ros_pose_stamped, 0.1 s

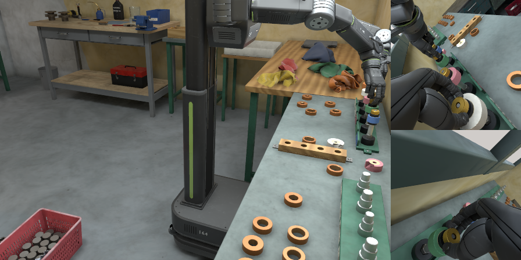R 610 -53 141, 0 0 -100, 35 -94 0, 19, tips 13 24 104, 21 55 106, 5 56 105, -9 36 47, -18 35 43. L 611 148 139, 0 -1 -100, 4 100 -1, 19, tips 13 -24 104, 20 -57 106, 5 -55 105, -8 -35 49, -18 -34 45. Base. Camera 442 -1351 563, -35 83 -43, 92 39 0
right_pose: {position: {x: 0.6097, y: -0.0525, z: 0.1406}, orientation: {x: -0.984, y: -0.177, z: 0.000, w: 0.001}}
right_gripper: {position: 0.0189}
right_thumb: {thumb_x: 0.0129, thumb_y: 0.0237, thumb_z: 0.1043}
right_index: {index_x: 0.0206, index_y: 0.0548, index_z: 0.1056}
right_middle: {middle_x: 0.0050, middle_y: 0.0556, middle_z: 0.1051}
right_ring: {ring_x: -0.0089, ring_y: 0.0359, ring_z: 0.0473}
right_little: {little_x: -0.0183, little_y: 0.0350, little_z: 0.0430}
left_pose: {position: {x: 0.6105, y: 0.1478, z: 0.1388}, orientation: {x: 0.021, y: 1.000, z: -0.003, w: 0.001}}
left_gripper: {position: 0.0195}
left_thumb: {thumb_x: 0.0125, thumb_y: -0.0238, thumb_z: 0.1042}
left_index: {index_x: 0.0201, index_y: -0.0565, index_z: 0.1055}
left_middle: {middle_x: 0.0048, middle_y: -0.0552, middle_z: 0.1050}
left_ring: {ring_x: -0.0084, ring_y: -0.0348, ring_z: 0.0490}
left_little: {little_x: -0.0179, little_y: -0.0341, little_z: 0.0446}
base: {forward: 0.0000, left: 0.0000, turn_left: 0.000}

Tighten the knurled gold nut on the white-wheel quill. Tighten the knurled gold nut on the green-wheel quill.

right_pose: {position: {x: 0.6093, y: -0.0522, z: 0.1418}, orientation: {x: -0.983, y: -0.186, z: 0.000, w: 0.001}}
right_gripper: {position: 0.0051}
right_thumb: {thumb_x: 0.0134, thumb_y: 0.0257, thumb_z: 0.1039}
right_index: {index_x: 0.0200, index_y: 0.0543, index_z: 0.1051}
right_middle: {middle_x: 0.0044, middle_y: 0.0546, middle_z: 0.1047}
right_ring: {ring_x: -0.0091, ring_y: 0.0361, ring_z: 0.0471}
right_little: {little_x: -0.0179, little_y: 0.0350, little_z: 0.0429}
left_pose: {position: {x: 0.6105, y: 0.1478, z: 0.1397}, orientation: {x: 0.012, y: 1.000, z: -0.003, w: 0.000}}
left_gripper: {position: 0.0047}
left_thumb: {thumb_x: 0.0125, thumb_y: -0.0252, thumb_z: 0.1037}
left_index: {index_x: 0.0196, index_y: -0.0560, index_z: 0.1050}
left_middle: {middle_x: 0.0048, middle_y: -0.0547, middle_z: 0.1045}
left_ring: {ring_x: -0.0085, ring_y: -0.0353, ring_z: 0.0486}
left_little: {little_x: -0.0179, little_y: -0.0345, little_z: 0.0444}
base: {forward: 0.0001, left: 0.0000, turn_left: 0.000}
